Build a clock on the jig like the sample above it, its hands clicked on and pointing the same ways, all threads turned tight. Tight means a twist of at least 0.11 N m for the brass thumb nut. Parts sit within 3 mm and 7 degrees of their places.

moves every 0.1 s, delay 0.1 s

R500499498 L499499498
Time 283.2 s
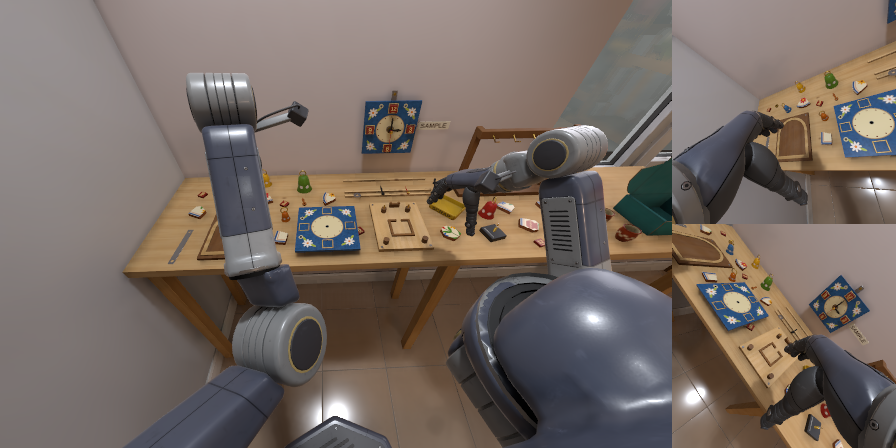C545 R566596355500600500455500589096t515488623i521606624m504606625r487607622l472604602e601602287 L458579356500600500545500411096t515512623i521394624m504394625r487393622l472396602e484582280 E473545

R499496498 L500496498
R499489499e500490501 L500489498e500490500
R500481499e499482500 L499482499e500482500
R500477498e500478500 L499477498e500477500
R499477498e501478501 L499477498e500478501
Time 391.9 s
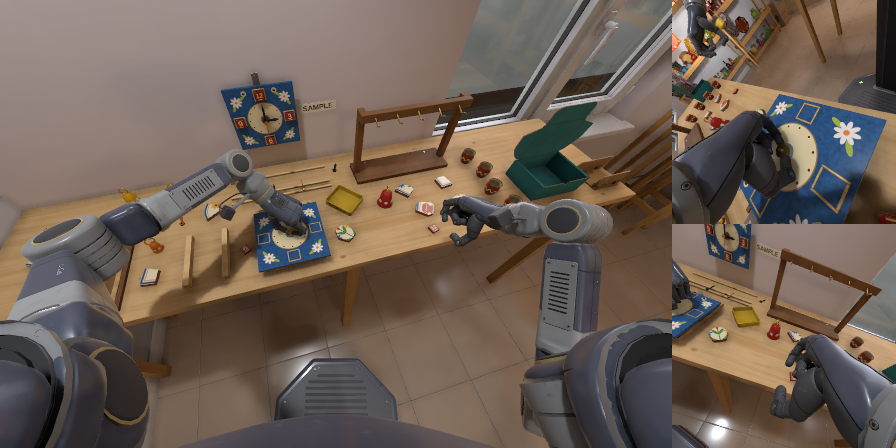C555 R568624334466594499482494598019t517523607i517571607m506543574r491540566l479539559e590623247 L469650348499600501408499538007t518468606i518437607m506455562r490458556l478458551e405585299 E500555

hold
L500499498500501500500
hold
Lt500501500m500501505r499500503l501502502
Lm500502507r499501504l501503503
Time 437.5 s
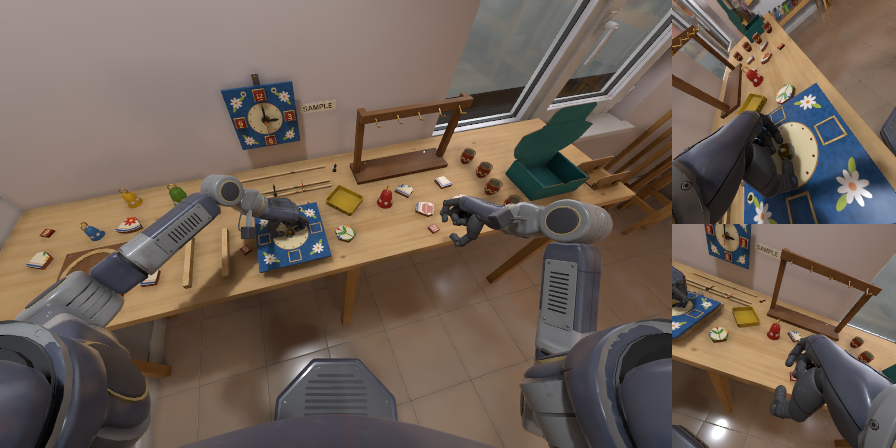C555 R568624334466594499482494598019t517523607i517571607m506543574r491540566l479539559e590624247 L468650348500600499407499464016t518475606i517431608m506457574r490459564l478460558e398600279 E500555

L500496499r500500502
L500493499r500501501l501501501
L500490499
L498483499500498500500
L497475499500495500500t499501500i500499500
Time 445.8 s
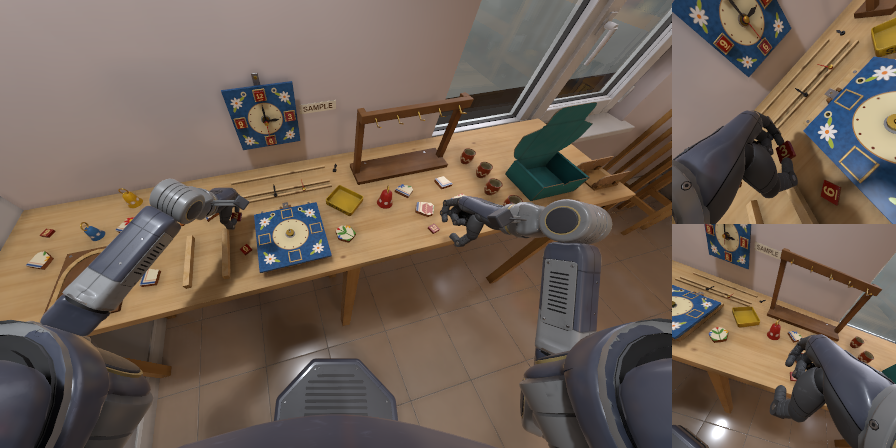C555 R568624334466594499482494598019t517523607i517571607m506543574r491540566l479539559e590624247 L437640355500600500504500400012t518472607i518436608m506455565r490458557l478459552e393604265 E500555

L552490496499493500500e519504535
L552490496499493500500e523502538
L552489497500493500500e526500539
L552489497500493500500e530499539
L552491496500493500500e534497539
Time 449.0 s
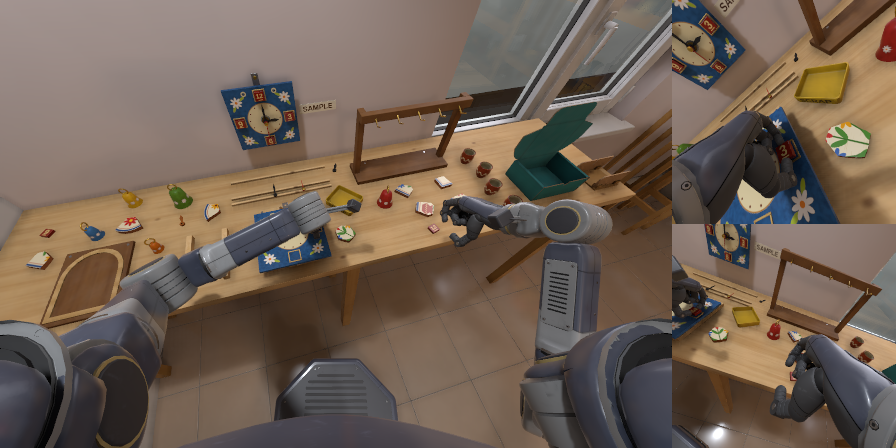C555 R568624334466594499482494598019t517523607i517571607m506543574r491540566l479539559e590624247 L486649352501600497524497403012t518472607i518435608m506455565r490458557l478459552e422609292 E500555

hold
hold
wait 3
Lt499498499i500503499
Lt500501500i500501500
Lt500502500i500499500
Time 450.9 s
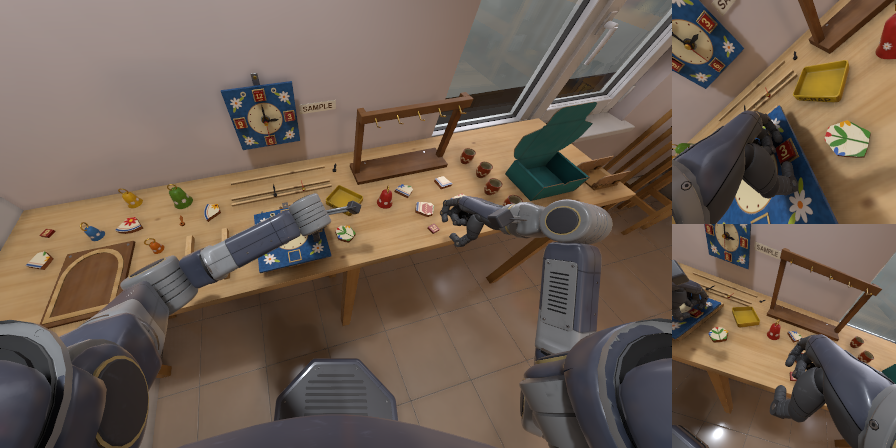C555 R568624334466594499482494598019t517523607i517571607m506543574r491540566l479539559e590623247 L486650352501600497524497403020t516477606i517429607m506456574r490459564l478461557e422609292 E500555

R506518517502494493500 L499494500l501500502
R508524523502492491500 L500490500e499494506
R509527526502490490500 L495488497500501499500
R509528528502490489500 L485489494501504497500
R508527526503490489500 L474489490502506495500
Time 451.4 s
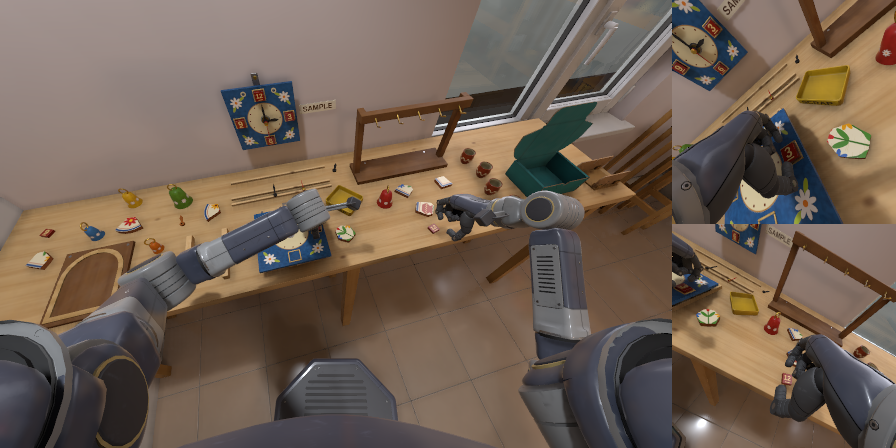C555 R573637346480598498467496594018t517524607i517570607m506543574r491540566l479539559e595620254 L484646351502600497523497403020t516477606i517429607m506456574r490459566l479461559e418608290 E500555

R506523521503489489500 L465486487502507494500e465503467
R505521517503491490500 L461483485502508493500e463501461
R505521515502494493500 L459482484502509493500e464499454
R504519511501496495500 L458483484502509492500e468496451
R502516505501497497500 L457483485502509492500e471493450
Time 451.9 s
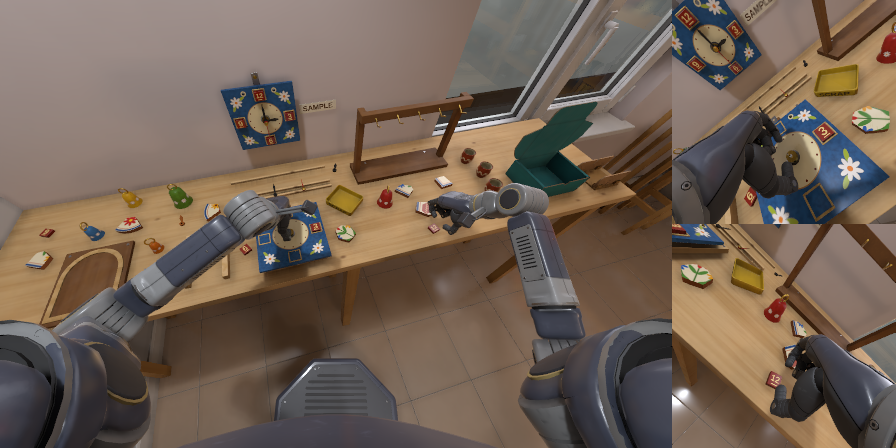C555 R577650357497600499452499588018t517524607i517570607m506543574r491540566l479539559e598616261 L465637345514599500507499400020t516477606i517429607m506456574r490459566l479461559e399609267 E500555

R500511501501498498500 L457482485502509492500e475490451
L457482484502509492500e479487453
L458483485502508493500
L462485486501508493500
L468487488501507494500
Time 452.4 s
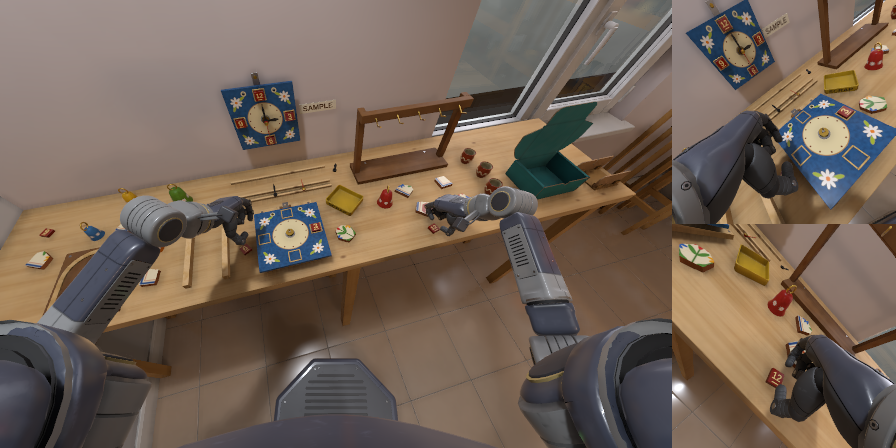C555 R578654358500600500449500586018t517524607i517570607m506543574r491540566l479539559e597617262 L445628338527596501493503400020t516477606i517429607m506456574r490459566l479461559e390604246 E500555

L475489491502506495500
L484492494501504497500
L493497496
hold
hold
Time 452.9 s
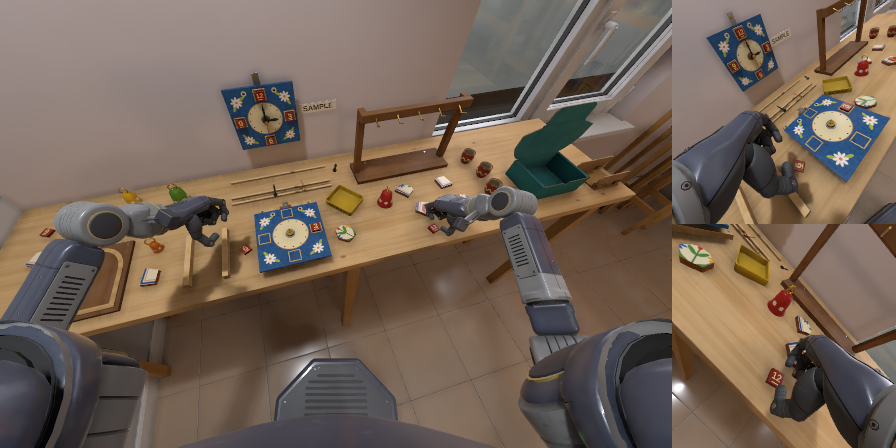C555 R578653358500600500449500586018t517524607i517570607m506543574r491540566l479539559e597617262 L434624333534594500484506401020t516477606i517429607m506456574r490459566l479461559e388601236 E500555

hold
hold
hold
L501500499
hold
L501500499
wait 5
R500506499
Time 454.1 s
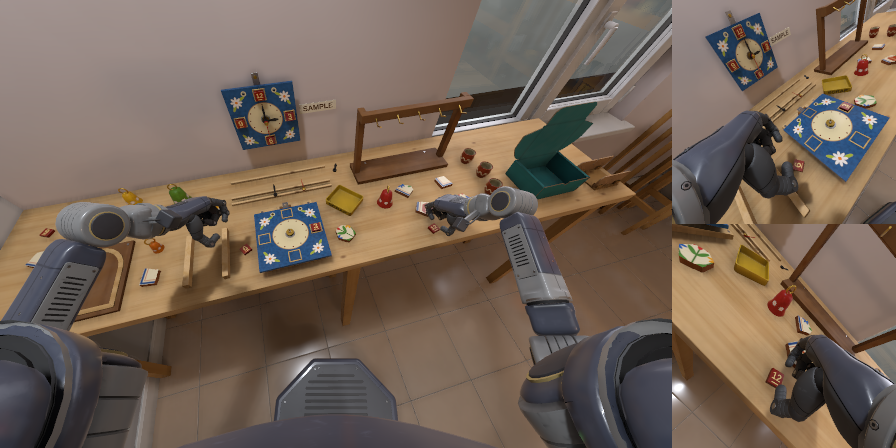C555 R578653358500600500449500586018t517524607i517570607m506543574r491540566l479539559e597617262 L434624333534594500484506401020t516477606i517429607m506456574r490459566l479461559e388601237 E500555

R500513499
R499514498
R499511499
R500506499
hold
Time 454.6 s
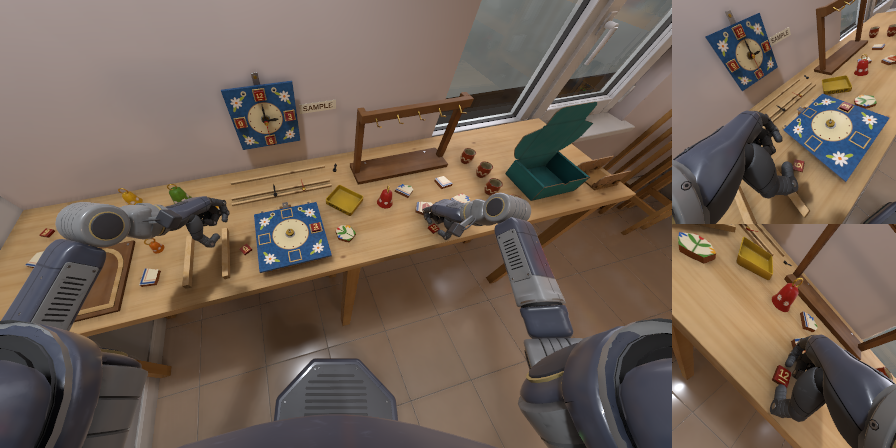C555 R577659358500600500450500586018t517524607i517570607m506543574r491540566l479539559e596618261 L434624333534594500484506401020t516477606i517429607m506456574r490459566l479461559e388601237 E500555

hold
Rt500504500i500496500
Rt501504500
Rt501504500i501495500
Ri501495500
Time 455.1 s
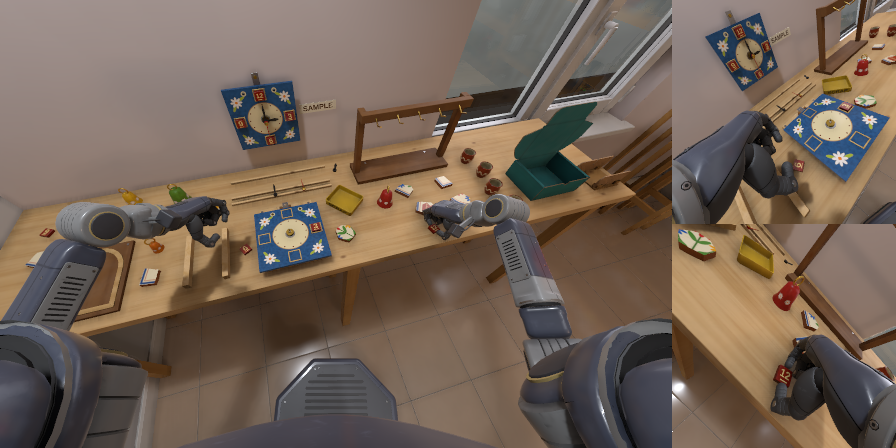C555 R577660358500600500450500586013t517527607i517567608m506543574r491540566l479539559e595618261 L434624333534594500484506401020t516477606i517429607m506456574r490459566l479461559e388601237 E500555

Rt500499500i500499500
Rt500501499i500498499m500500498r499500498l500500499
Rt500502498i500498498m500500497r500500497l500500497
Rt500505498i501496498m500500497
Rm500500497r500500497
Rm500500497r500500497l501501498
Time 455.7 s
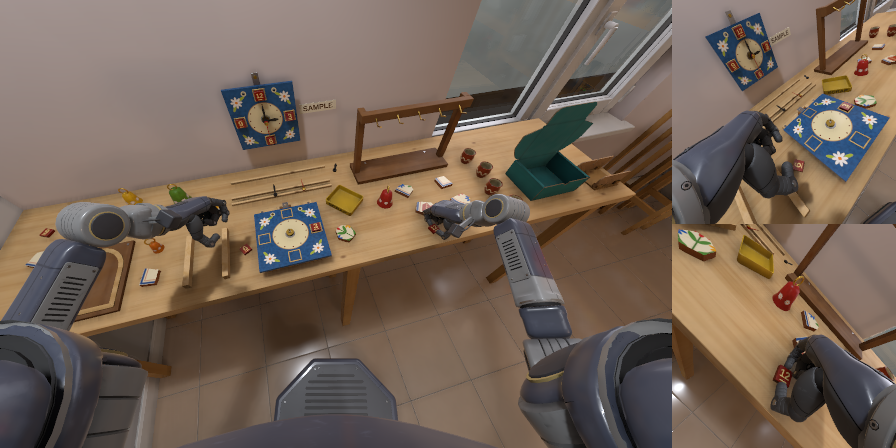C555 R577660358500600500449500586012t517528606i518565607m507543571r490540563l479539557e595618261 L434624333534594500484506401020t516477606i517429607m506456574r490459566l479461559e388601237 E500555

Rm500500497l501501498
Rt500503499m500500497r500500497l500501498
R500498499i500495499m500500497r500501498l500500498
R500496499
R501493499m500501498r499501499l500501498
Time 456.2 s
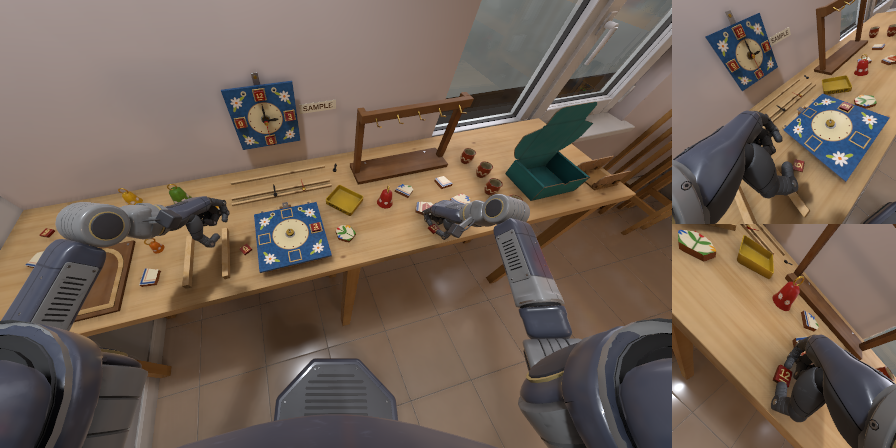C555 R577659358500600500449500586012t517528607i517565608m507544566r490540559l479540554e595618261 L434624333534594500484506401020t516477606i517429607m506456574r490459566l479461559e388601237 E500555

R501491499e505496501
R500489499m500501499r500501499e506495502
R498487499
R492484498500502500500
R484481495500505500500
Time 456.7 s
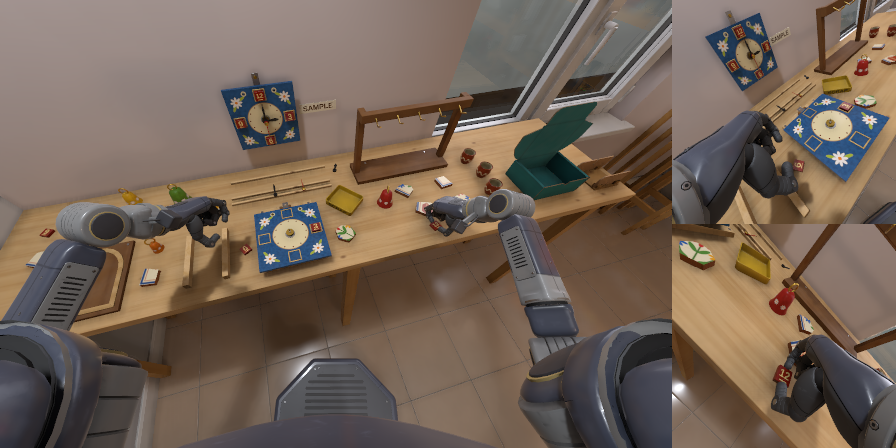C555 R577654358500600500450500587012t517528607i517565608m507545565r490542558l478541552e597617261 L434624333534594500484506401020t516477606i517429607m506456574r490459566l479461559e388601237 E500555

R475476493500506500500
R470471492500507500500
R467468491500508500500
R466468491500509500500
R468469492500509500500
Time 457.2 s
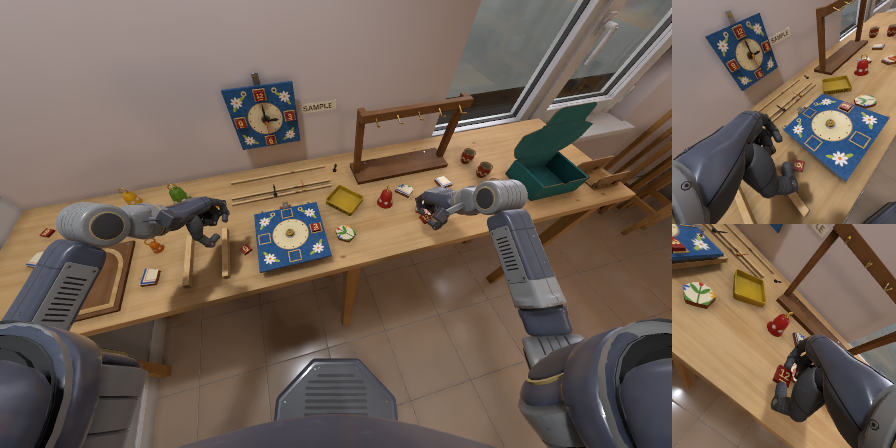C555 R562639354500600500462500592012t517528607i517565608m507545565r490542558l478541552e595618264 L434624333534594500484506401020t516477606i517429607m506456574r490459566l479461559e389601237 E500555

R471472493500508500500e501493518
R476477494500506500500
R483482495500504500500
R491490496500502501500
hold
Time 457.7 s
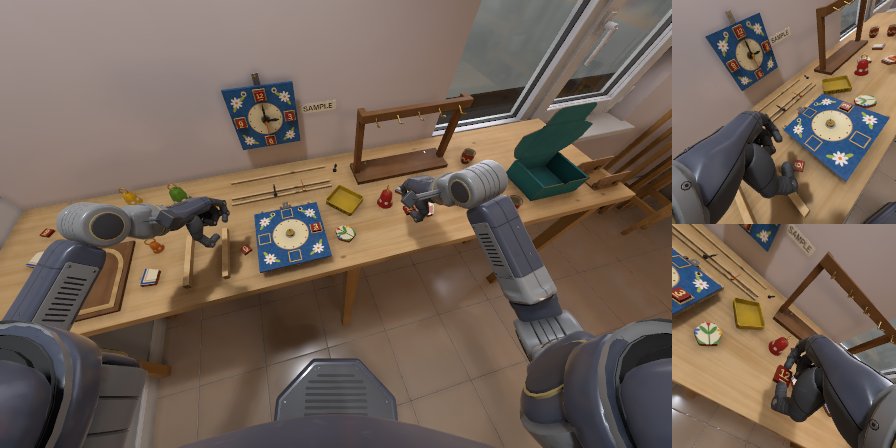C555 R549626351500600501473500596012t517528607i517565608m507545565r490542558l478541552e595615271 L434624333534594500484506401020t516477606i517429607m506456574r490459566l479461559e389601237 E500555

hold
hold
hold
hold
B500506500
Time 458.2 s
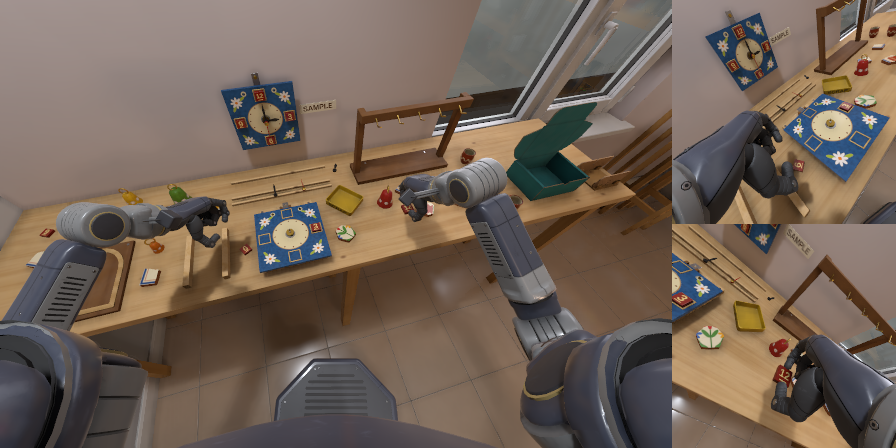C555 R548626351500600500473500596012t517528607i517565608m507545565r490542558l478541552e594615271 L434624333534594500484506401020t516477606i517429607m506456574r490459566l479461559e389601237 E500555

B500517500
B499529500
B498540500
R494498499500500499500 B498549500
B498555500
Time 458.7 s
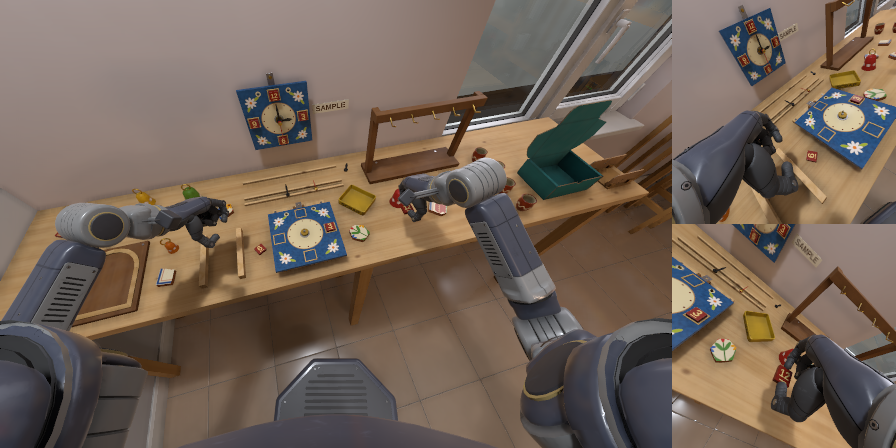C555 R547626351499600500473500596012t517528607i517565608m507545565r490542558l478541552e596615271 L433624333534594500484506401020t516477606i517429607m506456574r490459566l479461559e390601236 E500555

B498558500
B498559500
B499558500
B499554500
B498548500
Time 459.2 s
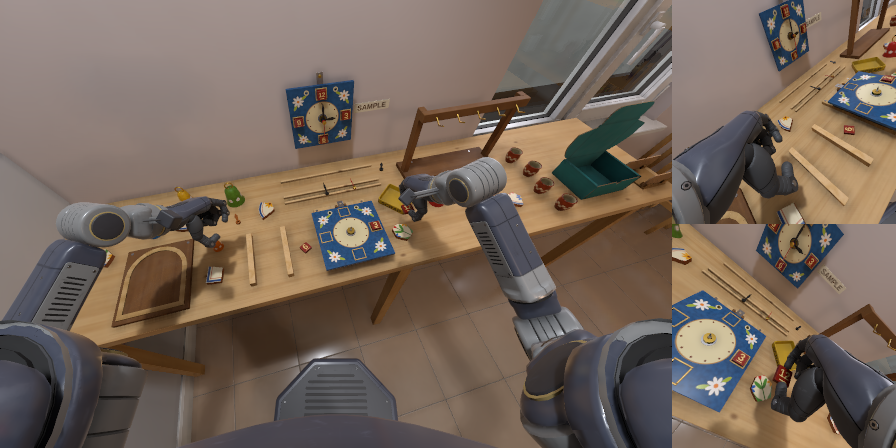C555 R549626351500600500473500596012t517528607i517565608m507545565r490542558l478541552e595615272 L434624333534594500484506401020t516477606i517429607m506456574r490459566l479461559e389601237 E500555

B498540500
B499530500
B500519500
B500508500
hold
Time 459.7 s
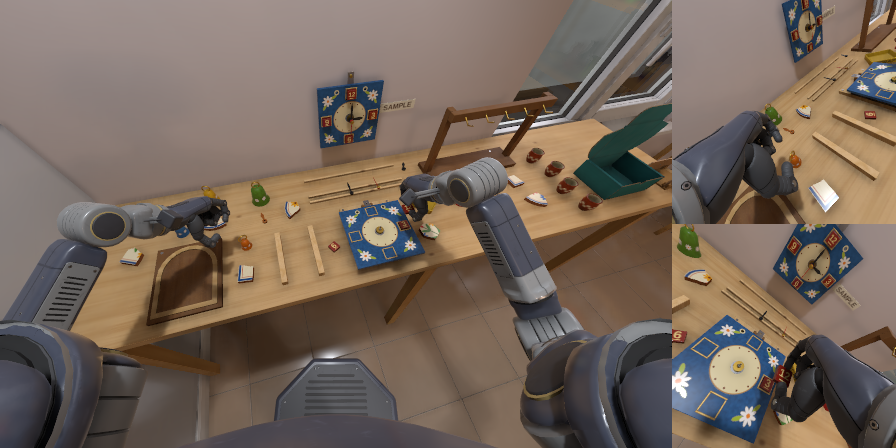C555 R549626351500600500473500596012t517528607i517565608m507545565r490542558l478541552e597615272 L435624334534594500484506401020t516477606i517429607m506456574r490459566l479461559e391601237 E500555

hold
hold
hold
hold
hold
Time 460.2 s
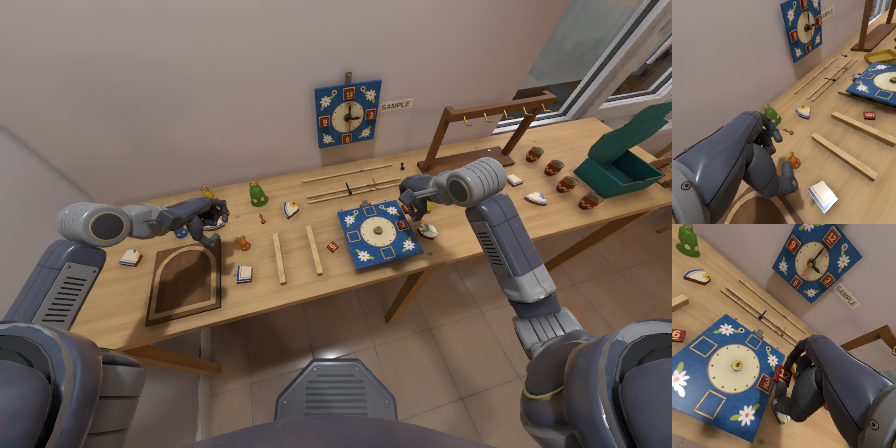C555 R548626351500600500473500596012t517528607i517565608m507545565r490542558l478541552e595615272 L434624333534594500484506401020t516477606i517429607m506456574r490459566l479461559e389601237 E500555

hold
hold
R494505505
R486512511
R479517517
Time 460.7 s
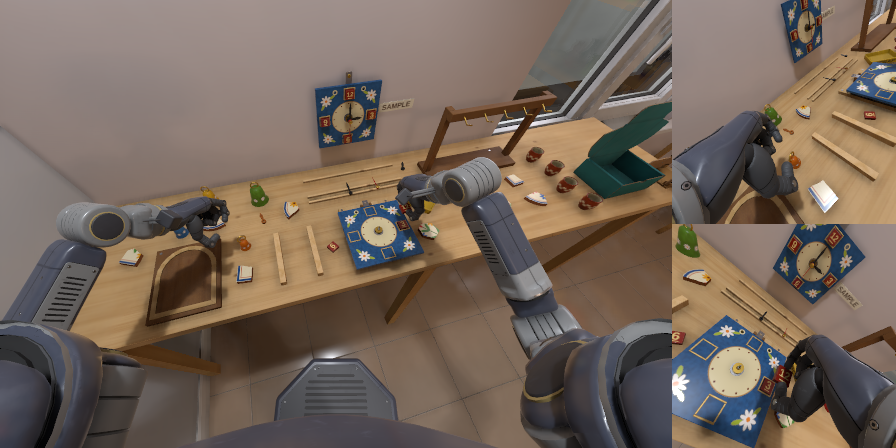C555 R546628353500600500473500596012t517528607i517565608m507545565r490542558l478541552e594615273 L434624333534594500484506401020t516477606i517429607m506456574r490459566l479461559e388601237 E500555

R475521520
R474523522
R474524521
R478522518
R483520514i501495497r499501499
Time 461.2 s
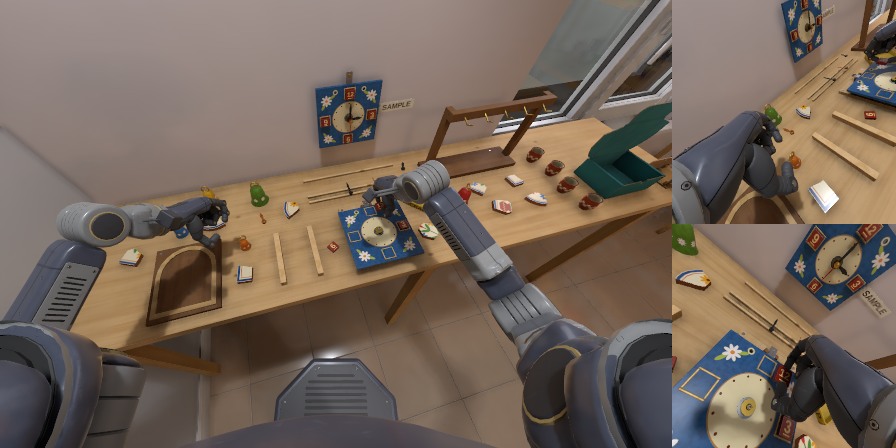C555 R533640364500600499473501596012t517528607i517565608m507545565r490542558l478541552e587615281 L434624333534594500484506401020t516477606i517429607m506456574r490459566l479461559e389601236 E500555

R490517509
R496514503e498500501
R499507500
hold
hold
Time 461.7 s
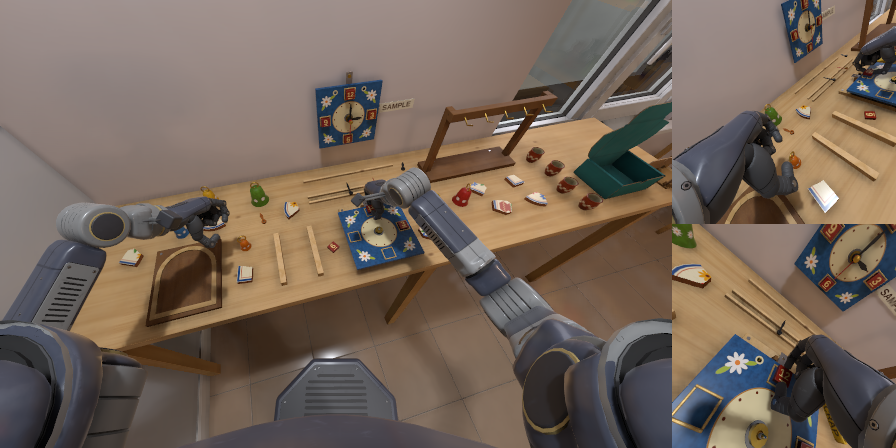C555 R529648368500600500473500596012t518528607i518565607m507545565r490543557l478541552e584615283 L434624333534594500484506401020t516477606i517429607m506456574r490459566l479461559e389601236 E500555

hold
hold
hold
R501499498
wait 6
R500499500499500500500
R500500500498500500500
R500502499
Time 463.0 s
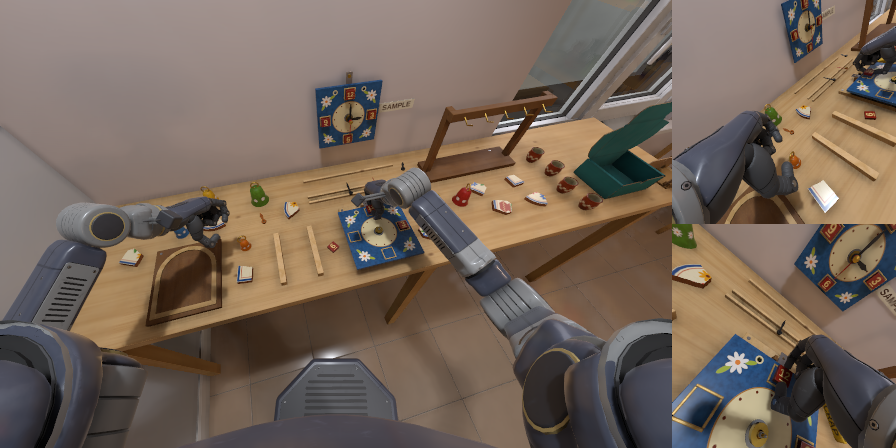C555 R528648368500600499473501596012t518528607i518565607m507545565r490542557l478541552e584614284 L434624333534594500484506401020t516477606i517429607m506456574r490459566l479461559e389601236 E500555

R501504499
R501505499
R501505499
hold
hold
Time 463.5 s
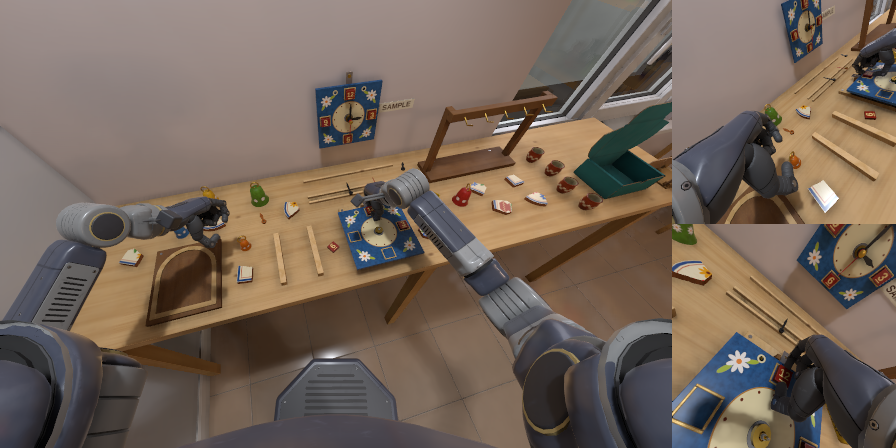C555 R529650368500600498473502596012t518528607i518565607m507545565r490542557l478541552e584615283 L434624333534594500484506401020t516477606i517429607m506456574r490459566l479461559e389601236 E500555

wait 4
Rt500501499i501497499
Rt500499500i500499500
Rt500498500i500502500
Rt499497500i499503500
Rt499496501i499505500
Rt499496500i499505500m500499502r500500502l500500502
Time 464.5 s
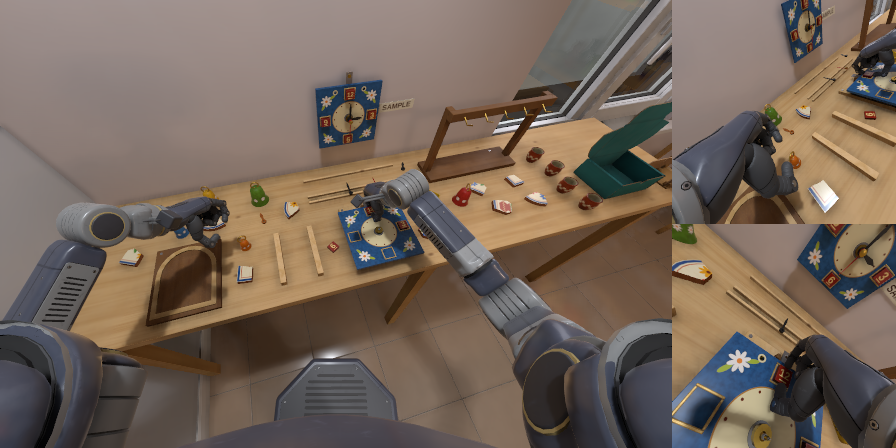C555 R529650368500600498473502596016t517525607i517567607m507545565r490543557l478541552e584615283 L434624333534594500484506401020t516477606i517429607m506456574r490459566l479461559e389601236 E500555

Ri499505501m500499505r500499504l500499504
Ri500502500m500500506
Rm500500506r500500504l501497504
Rm500500505r500500502l501498503
Rr500500502l501499503
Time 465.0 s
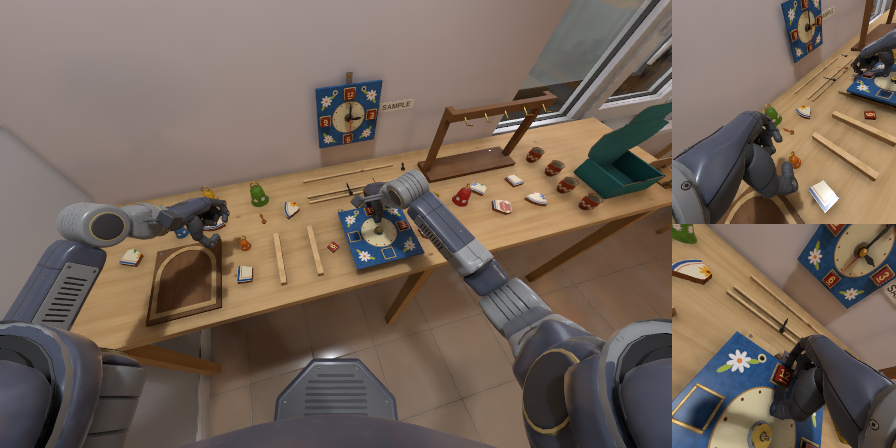C555 R529650368500600498473502596021t517522607i517571607m507544572r490542563l479539557e584615283 L434624333534594500484506401020t516477606i517429607m506456574r490459566l479461559e389601236 E500555

Rr500500502
R501498499
R501497499
R501494499r500499501
R500490499
R497486497500497499500
